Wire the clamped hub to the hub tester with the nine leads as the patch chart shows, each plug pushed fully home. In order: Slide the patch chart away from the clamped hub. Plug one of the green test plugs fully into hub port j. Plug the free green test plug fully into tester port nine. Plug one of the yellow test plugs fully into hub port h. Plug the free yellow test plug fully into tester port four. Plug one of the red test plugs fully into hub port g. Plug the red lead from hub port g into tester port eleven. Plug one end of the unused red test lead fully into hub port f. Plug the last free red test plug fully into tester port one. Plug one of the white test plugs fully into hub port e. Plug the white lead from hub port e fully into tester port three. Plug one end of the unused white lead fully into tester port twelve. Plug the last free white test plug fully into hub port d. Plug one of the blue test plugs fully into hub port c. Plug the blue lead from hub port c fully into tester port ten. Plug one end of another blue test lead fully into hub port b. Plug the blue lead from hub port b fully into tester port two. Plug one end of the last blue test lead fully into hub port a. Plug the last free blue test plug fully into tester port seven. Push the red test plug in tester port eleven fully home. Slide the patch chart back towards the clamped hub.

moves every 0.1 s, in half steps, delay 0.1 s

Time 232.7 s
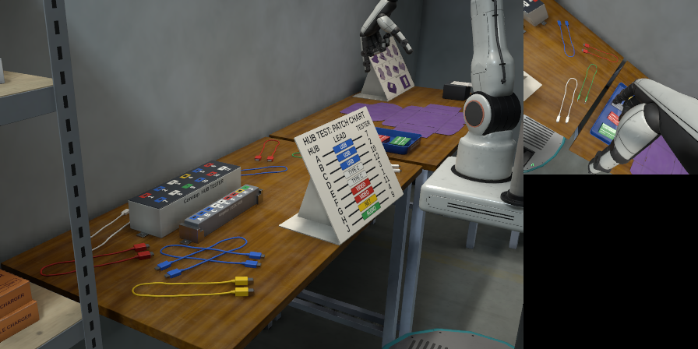C521 R608581744540588475425547546099t521485675i522648676m508563608r486557599l470555588e648513653

Rm500499498r500500497l500500497
Rr500500498
hold
hold
Rr500500499
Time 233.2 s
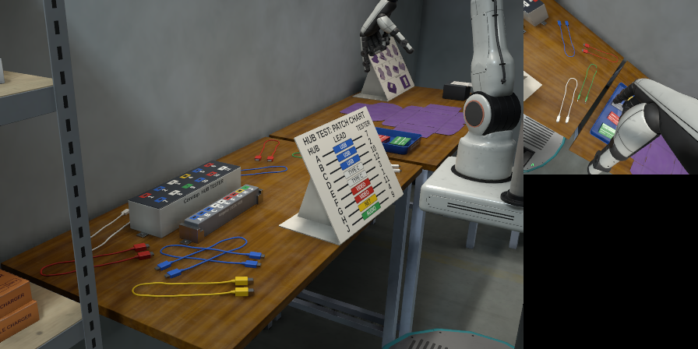C521 R608581744540588475425547546100t521484675i522649676m508562606r486557594l469555585e648513653

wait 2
R477520501500488507500t500510502i500488502
R450542503501476513500t500516501i500482502
R427554504501460521500t500515501i500484501
R411552502498446527500t500510500i500488500
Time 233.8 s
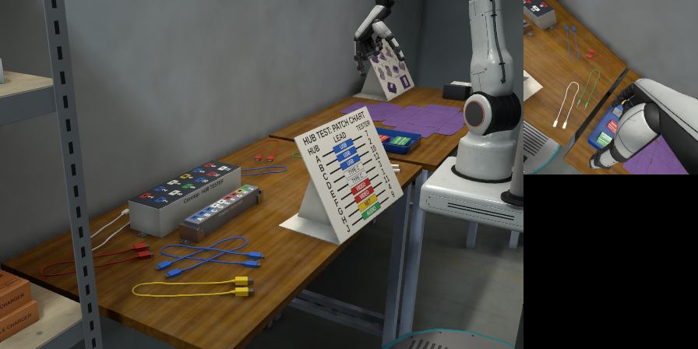C521 R598589746536592482414540532076t521499677i522631678m508562606r486557594l469555585e646514656

R416546494497440528500t500511500i500488500
R424542489494436528500t500512500i500488500
R442548483492436524500t500511500i500488499
R451566479488434519500t500510500i500488491
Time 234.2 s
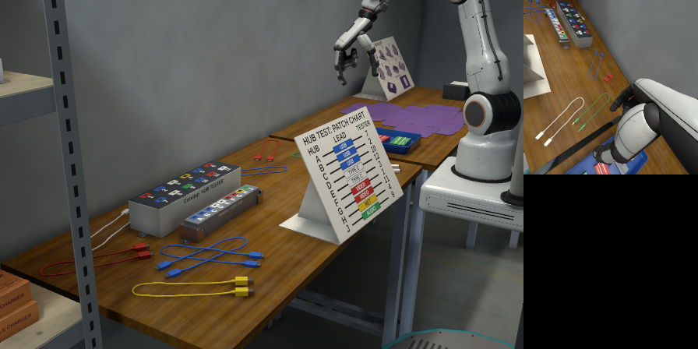C521 R581600744525597492404524486055t521512677i522616678m508562606r486557594l469555585e640519666

R464584478488434515500t500509497i500488484
R474602478487434513500t500509493i502489481
R483618480486434511500t500510485i502490488
R491628482485434510500t501508485i502490495
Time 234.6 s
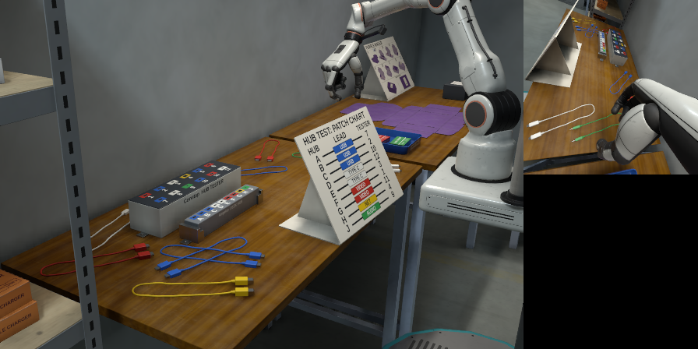C521 R574622740519598495422512438034t522525669i523600658m508562606r486557594l469555585e631529680

R496630483485436507500t500503491i501491499
R501630487488440503500t501506492
R506622491489448502500t502511495i501494500
R509608492491456501500
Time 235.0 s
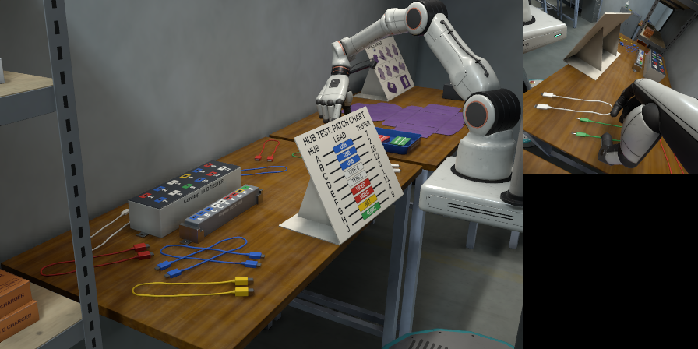C521 R574650738519598493457502410021t523534656i525591657m509562606r486557594l469555585e620547693

R512580492496474500500t501508499
R511550495500490500500t501503499
R508520497
Rt500502500
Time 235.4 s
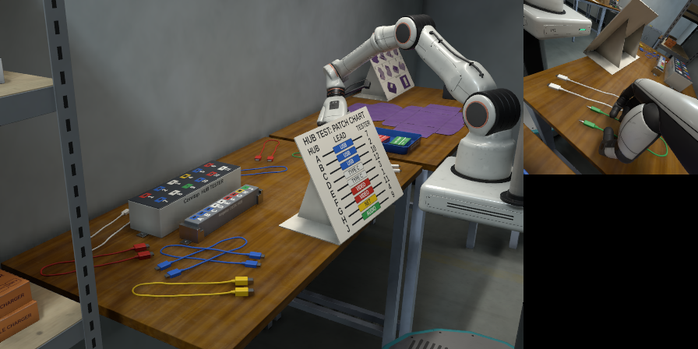C521 R576663737520598493469500405012t525542654i525588657m509562606r486557594l469555585e617554696

Rt500504500
Rt500501500i500497499m500500499l501500499
Rt500503499i500495498m500500496r500500497l501501497
Rt499500500i500499500m500501500r500500499l501500500
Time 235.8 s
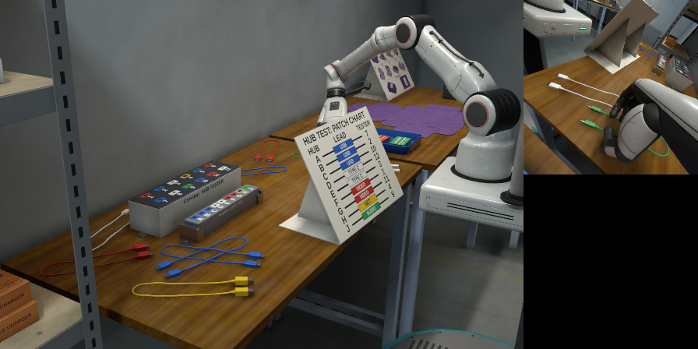C521 R576663737519598494469500405008t525544654i525586656m509561604r486557593l470555584e617554696

R512502497497500499500t500501500i500501500m500500502r500500501l500500501
R531510497497498499500
R543516496497496502500m500500501
R547520496497496502500
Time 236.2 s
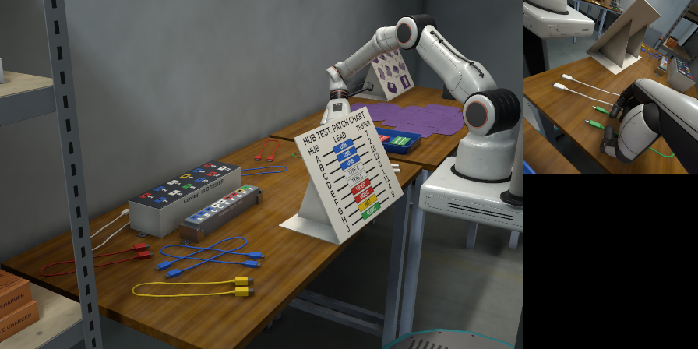C521 R581665737519598492470498405008t524545654i525587656m509561606r486557594l470555585e619553697

R536524496497496499500
R517524496
R503518498
R502510499500500500500
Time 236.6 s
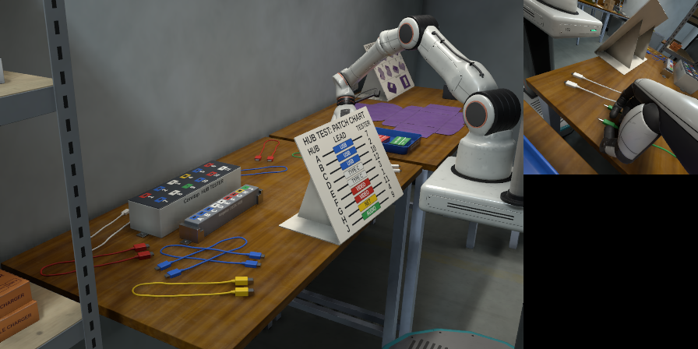C521 R586669736519598491472497404007t525545654i526587656m509562605r486557594l470555585e620555698

R502510499i499501501
hold
Ri499502502
Ri499502502
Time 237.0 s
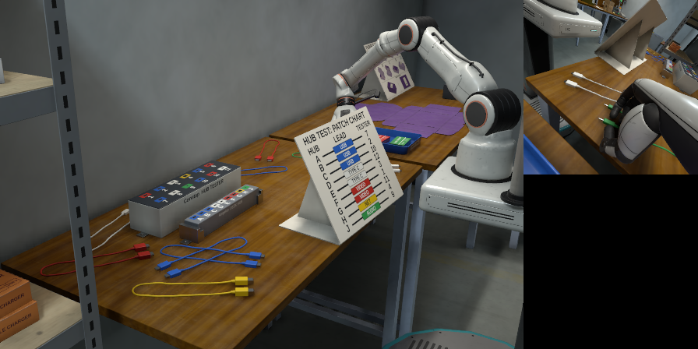C521 R586670736519598490472496404007t525545654i525586656m509562605r486557594l470555585e620555699

hold
R501506497t500505500i500497501
R501504497
R501502497i500496501
R500502500t500503500i500496500
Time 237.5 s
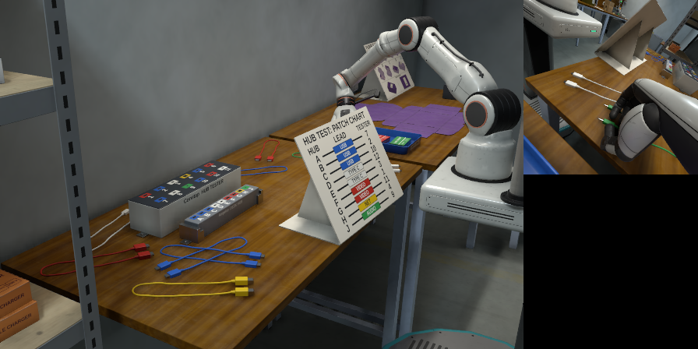C521 R586669736519598490472496404002t525550654i525584656m509562605r486557594l470555585e620555699

R500502500i501495500
Rt500503500
R502500499t500503500i501495500
Rt500504500i500496500
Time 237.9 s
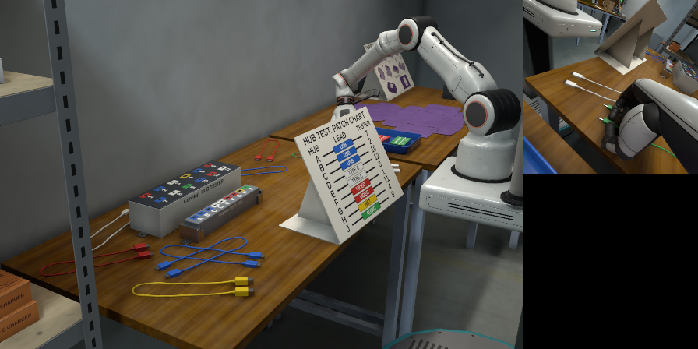C521 R586669736519598490472496404000t525553655i526580657m509562605r486557594l470555585e620555698

Rt500500499i500500499
Rt500502498i500498498m500500498r500500498l501500498
Rm500500495r500500496l501501496
Rt500503499i500497499r500500496
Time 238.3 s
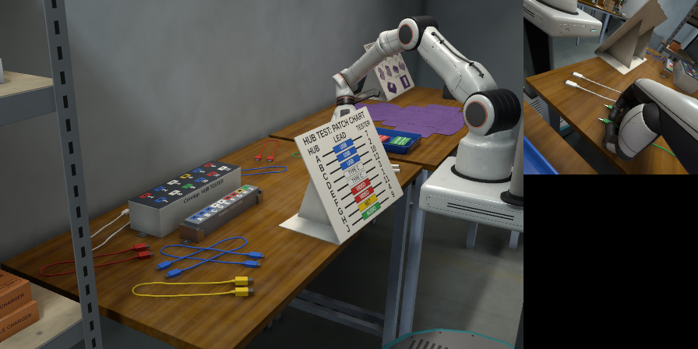C521 R586669736519598491472496404000t524553654i526579656m509562603r486557592l470556583e620555698

Rm500500495r500500496l501501496
Rm500500496r500500496l500501497
Rt501503499m500500496r500501496l500501497
Rm500501497
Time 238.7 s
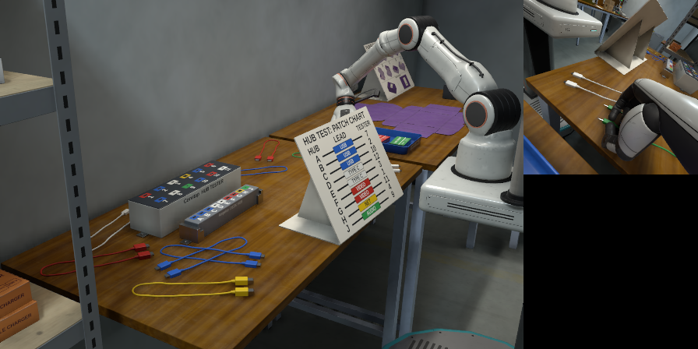C521 R586669736519598491472496404000t524553654i526579656m509562597r486557587l470557578e620555698

hold
hold
R499496498r500501499
R499492498m500499501r500501500
R501488497l501500501
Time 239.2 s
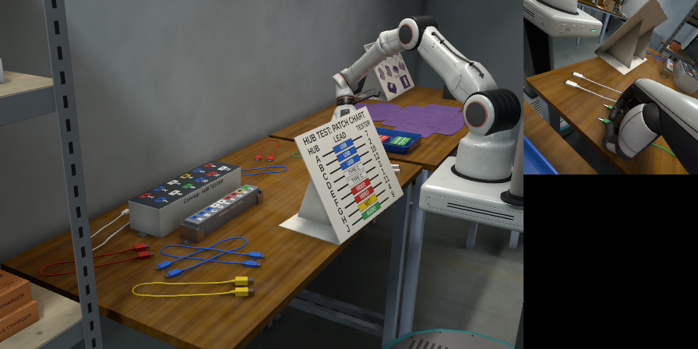C521 R586669736519598491472497404000t525553654i526579656m509563596r486558586l470557577e620554698

R501482497
R501480497t500504498i500496499
R501480497m500501498r499501498l500500498
Rm500501496r499501496l500501497
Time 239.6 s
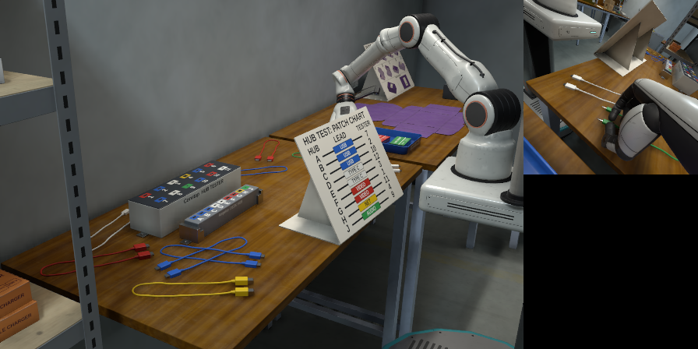C521 R586666736519598491472497404000t525553654i526579657m509562597r486559586l470557578e620552697

R500494500i501496498l500501497
Rm500501497r500501497l500501497
Rm500501498r500501498
hold
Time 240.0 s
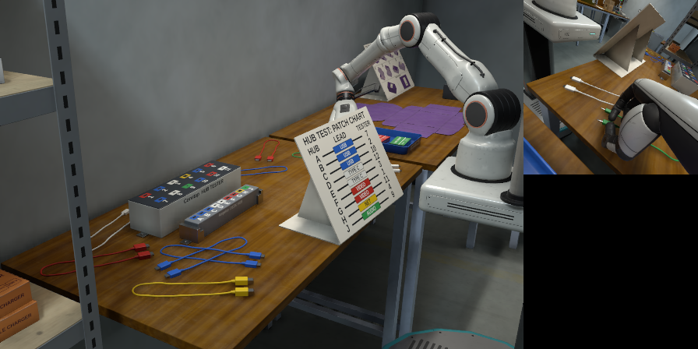C521 R585665736519598491472497404000t524553654i526579657m509563592r486560582l469559574e620552697

hold
R503498498
R503496498
R502496499
hold
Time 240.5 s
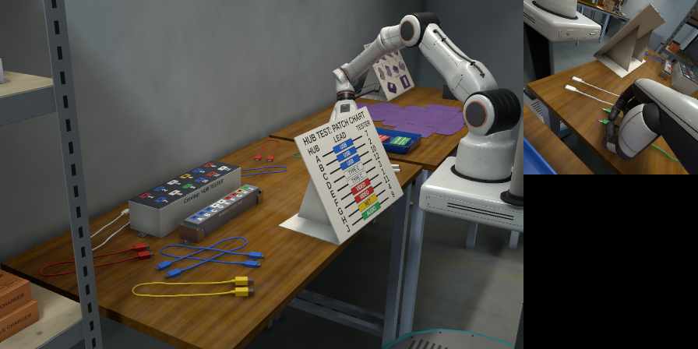C521 R586664736519598491472497404000t524553654i526579657m509564591r486560581l469559573e621552697

hold
R502508499
R502516499
R502518499
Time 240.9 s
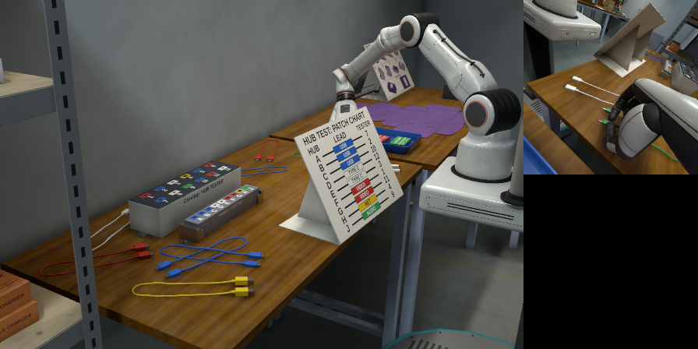C521 R586666736519598491472497404000t524553654i526579657m509564591r486560581l469559573e620553697

R502514499
R502508499
hold
hold
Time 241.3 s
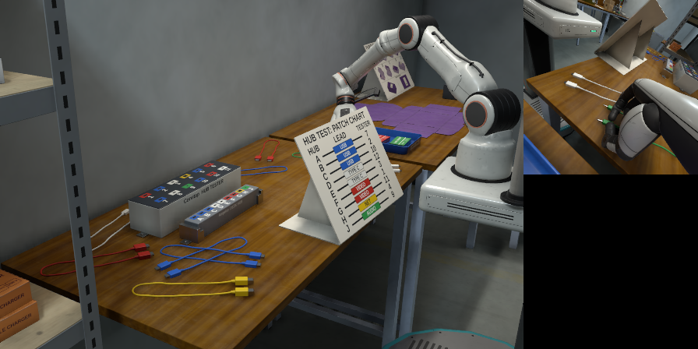C521 R586669737519598491472497404000t524553654i526579657m509564591r486560581l469559573e620554698

Rt500503499i500497498m500500499
R501496497t500501500i500499500m500500499
R501498497t500499500i500501500m500500501
Rt500498500i500502500m500500501
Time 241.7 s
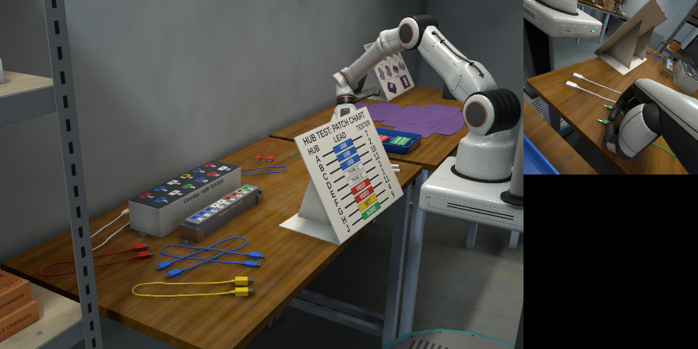C521 R586668736519598491472497404000t524553654i526579657m509564591r486560581l469559573e620554698

Rt500497500i500503500
R502496499t500493500i499507500m500499506r500499503l501498503
R502498499i499507500m500498509r500496505l501497505
Rm500499510r500498509l501496505
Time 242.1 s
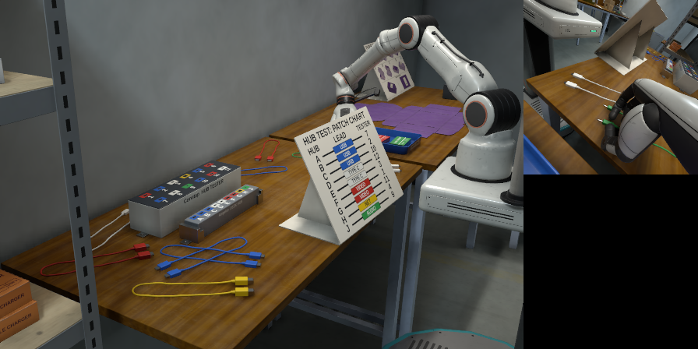C521 R586668737519598491472497404006t524547654i525586657m509562597r486558584l469557576e620554698

Rm500500503l501499507
Rm500500503r500500506
Rm500500503l500501504
Rr500500503l500500502
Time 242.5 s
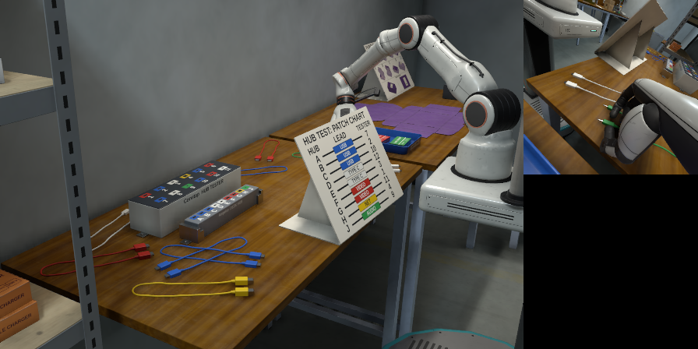C521 R586668737519598491472497404008t524545654i525588657m509562603r486557592l470556583e620554698

R501500497m500500503
R501504497r500500501
R501508494
R502510496
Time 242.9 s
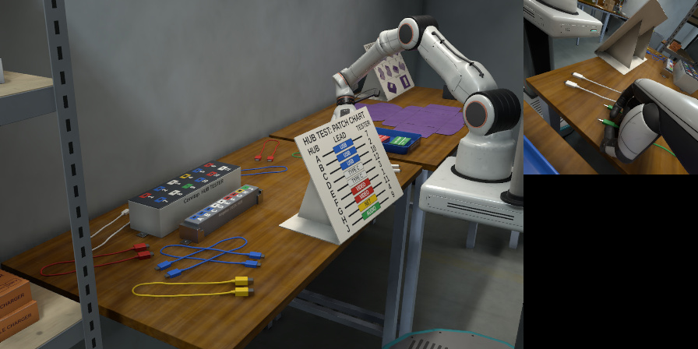C521 R586669736519598491472497404008t524545654i525587656m509562605r486557594l469555584e620554698

R502510499
hold
hold
hold
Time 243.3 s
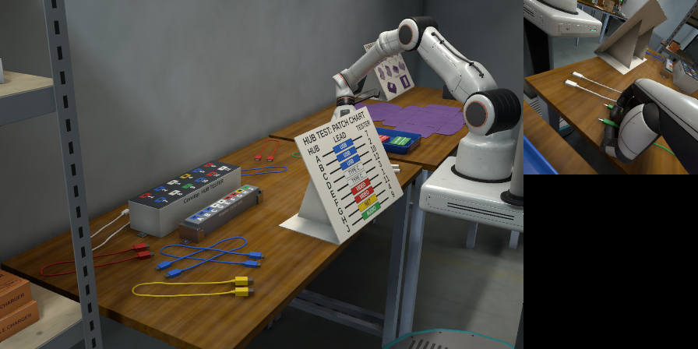C521 R586670736519598490472496404007t524545654i525586656m509562605r486557594l469555584e620555699

Ri499502502
hold
hold
R502508496502500499500
hold
Ri498503502
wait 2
R502502496t500505500i500497501
R502498496i500496500
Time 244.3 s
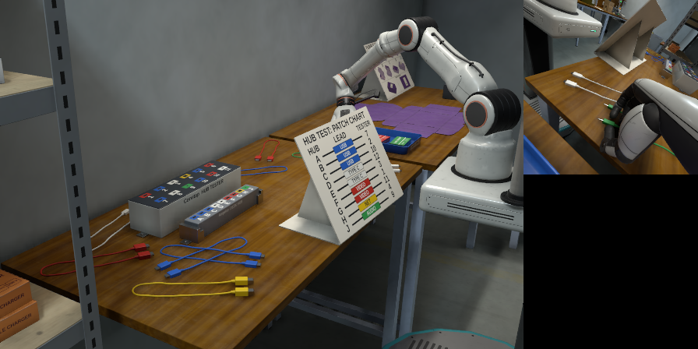C521 R586669736519598490472495404006t524546654i525587657m509562605r486557594l469555584e620555699

R502496496i500495500
Rt500503500i500495500
Ri500495500
Rt500503500i501495500
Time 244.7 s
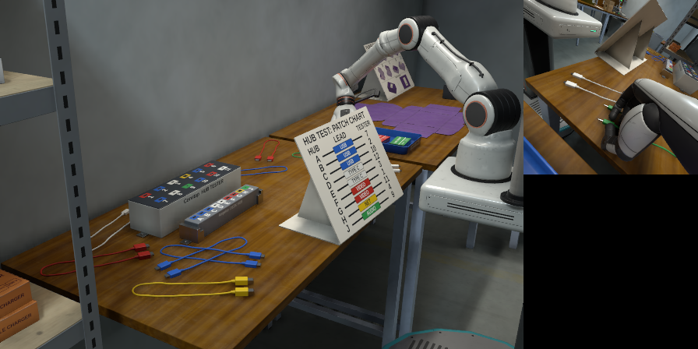C521 R586669736519598491472496404000t524552654i526581657m509562605r486557594l469555584e620555698

Rt500503500i501494500
Rt500499500i500499499
Rt500501499i500498498m499500499r500500499l501500499
Rt501503498i501497497m500500496r500500496l501501497
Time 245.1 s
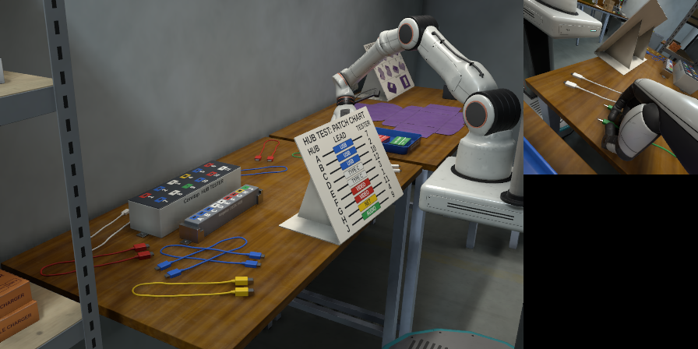C521 R586669736519598491472497404000t524551655i526579657m509562605r486557594l470555584e620554698

R502500499t501504498m500499495l501501496
Rm500500495r500500496
Rm500500495r500500496l500501497
Rr500501496l500501497
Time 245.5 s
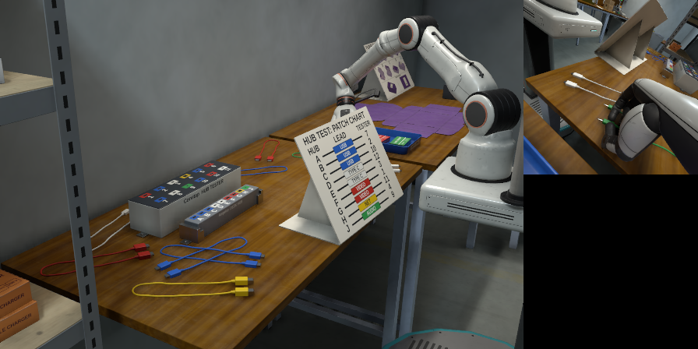C521 R586669736519598491472496404000t524552654i527578656m509562599r486557588l470557580e620554698

Rm500501497
R502496496
R504492495r499501499
R515492490
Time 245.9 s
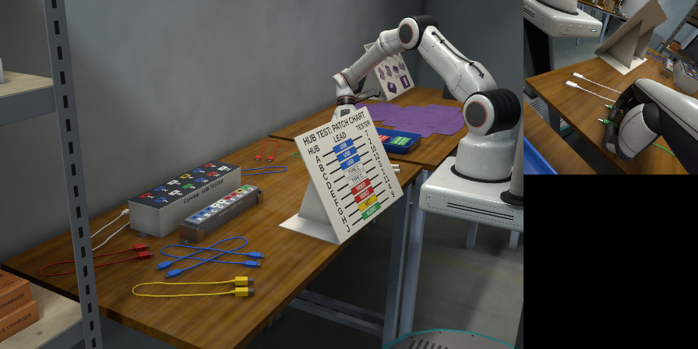C521 R586669736519598491472497404000t524552654i527578656m509563596r486558586l469557578e620554698

R525494484t501504499i500496499m500500498r500501498l500500499
R532498480t501505498m500500497r500501497l500501498
R534498479i501495498m500500496r500501497l501501497
R534500479i501495498m500501496r500501497l501501497
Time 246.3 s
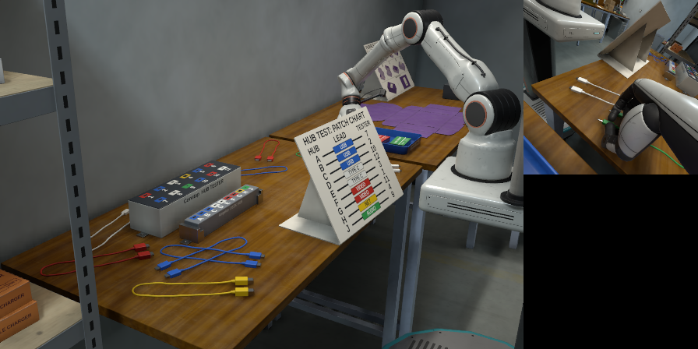C521 R592668732519598491472497404000t525552654i526578657m509563593r486559583l469558576e623549696

R529500482501500497500r500501497
R520502487i500496498r500502498l500501498
R508504495500500500500t500503499i500498499m500500501r499501500l501500500
Rm500499502r500500502l501499502
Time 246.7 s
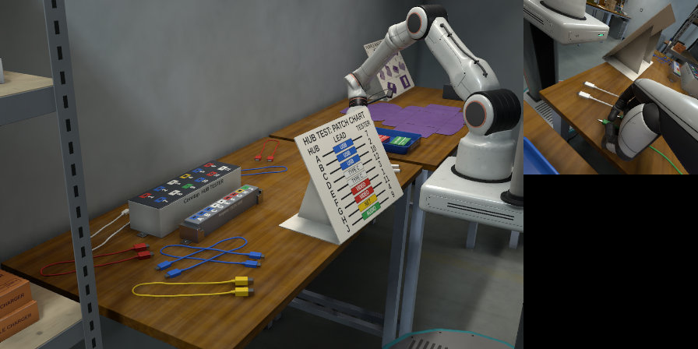C521 R596669730520598492472497404000t524552654i526578657m509564591r486561581l469559573e625546695

Rt501504499i501497499m500499503
Ri501496498m500500501
Rt501505498i501495498m500501499r499500499l500500499
Rt500504498i500496498l500501499
Rt500501499i500499499m500499500r500500499l500500499
Rt500499500i500501500m500499501r501500501l500500501
Rt500499500i500502500
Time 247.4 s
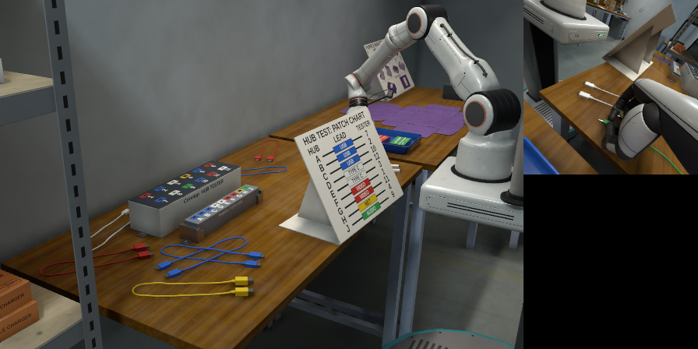C521 R597669730520598491472497404000t524552654i526578657m509563592r486560582l469558574e625546695

Rt500498500i500503500l501500501
Rt500497500i500503500
Rt500493500i499507500m500500502r500500501l501499501
Rt500495500m500499507r499499503l501497504
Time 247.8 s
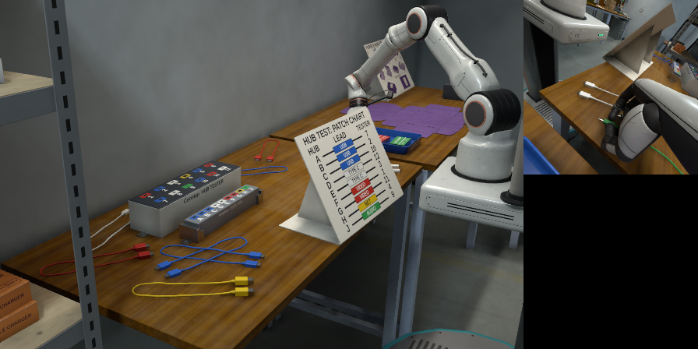C521 R597669730520598491472497404003t524548654i526583657m509563593r487560583l470558576e625546695

Rt500498501i499504500m500500508l500498506
Rm500500508r499499503l500499505
Rt500501500m500499505r500500503l500500505
Rm499500503r500500503l501500503
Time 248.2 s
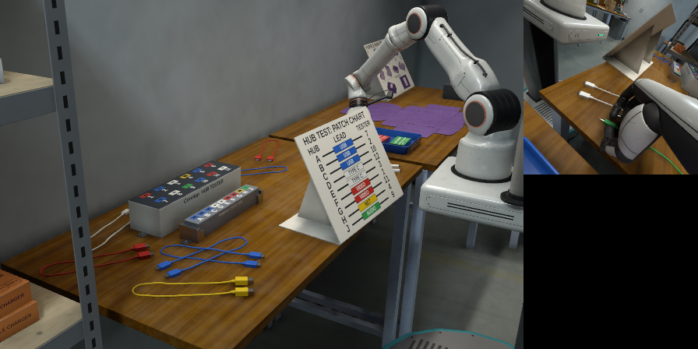C521 R596669730520598491472497404007t524546655i525587657m509562603r486558588l469556582e625546695

R499502498m499500503r500500503
R499506498r500500503l501500501
R499506498r500500503l500500501
R502504499r500499502
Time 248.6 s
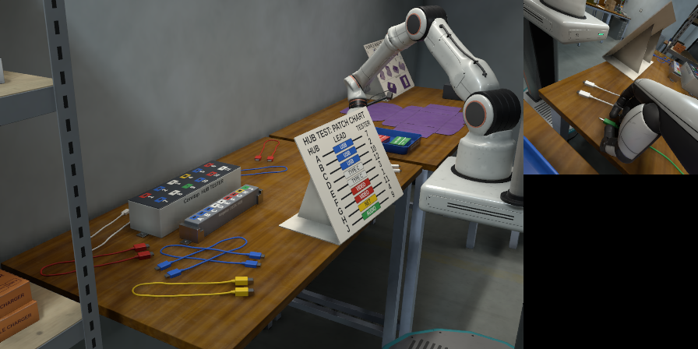C521 R596670730520598491472497404006t525547654i525587657m508561605r486558592l470556584e625547695

R502506499r500499502
Ri500499500
Rt499499502
hold
Rt499501502i500497500
Rt499503501i500495500
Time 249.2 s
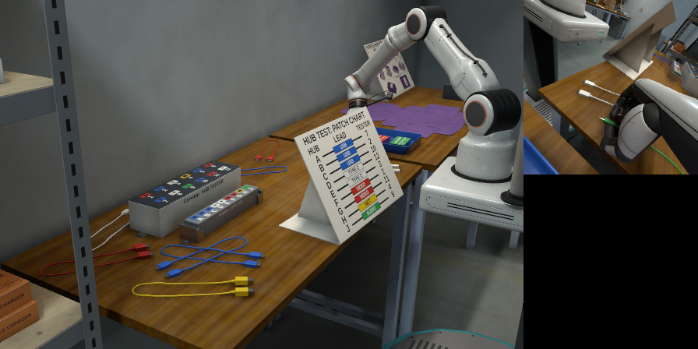C521 R596670730520598492471497404005t525548654i525587657m508561605r486557593l469556584e625547695

Rt499503501i500495500
Rt499503501i500495500
Ri500495500
Rt499502501i500495500
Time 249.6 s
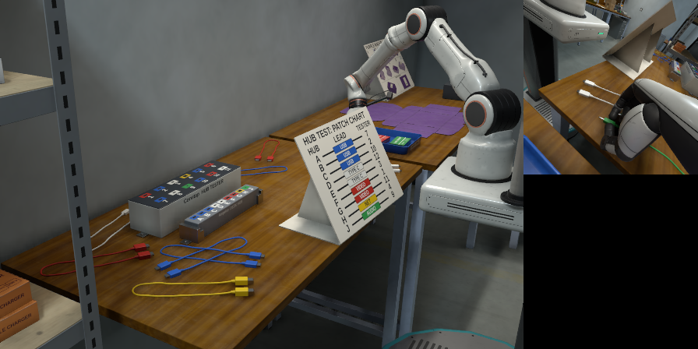C521 R596670730520598492471498404000t525551654i526582657m509561605r486557593l469556584e625547695

Rt500503501i501495500
R502504496t499500500i500498499
R501502494t500503498i501496497m500501497r500500497l501500498
R501498494t500506497i501493496m500500495r500500496l501501496
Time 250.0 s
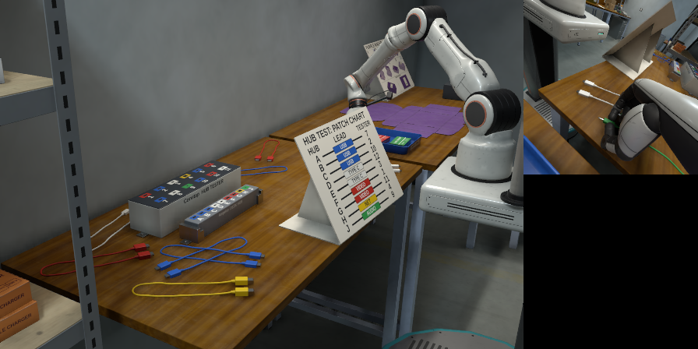C521 R596670730520598492472497404000t525551654i526579657m509561605r486557593l469556584e625547695

R500492496t501507497r500500496
R501484497m500500495r500500496l501501496
R502480499t501504499i501496499m500500496r500500496l501501497
R502480499t500503499i500497499m500500496r500501496l501501497
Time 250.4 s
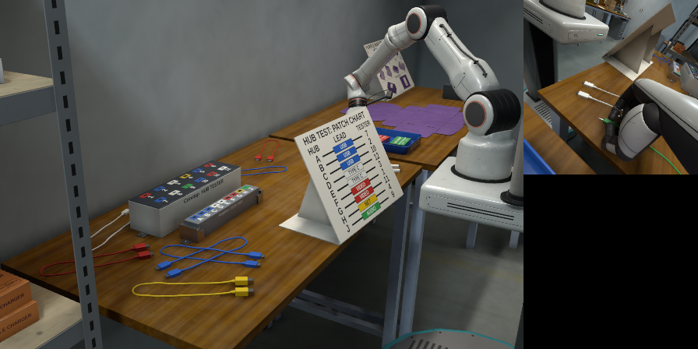C521 R596668730520598491472497404000t525552654i526578656m509562599r486557588l470557579e625546694

R502486499m500500496r500501496l500501497
Rm500500496r500501496l500501497
Rm500500496r499501496l500501497
Rm500501497l500501497
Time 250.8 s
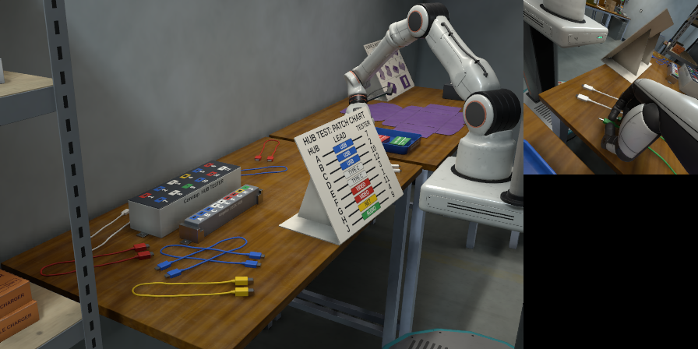C521 R596666730520598491472497404000t525552654i526578657m509562594r486558583l470558575e625545694

R501496497
R495484496500502500500t501504499i501496498m500502498r500502498
R484472494m500501498l500500499
R451470486499502506500
